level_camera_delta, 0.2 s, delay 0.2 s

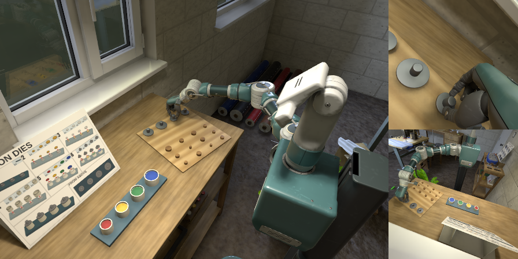R -59 852 1104, 0 100 0, -84 0 54, 9, tips 15 30 125, 15 65 125, 7 43 75, -10 40 66, -21 39 60. Base. Camera 889, 4 65 76, 100 -6 0

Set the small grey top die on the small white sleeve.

R500500500500500500495t500504499i501493499m500500500r500500500l500500500 B500500500
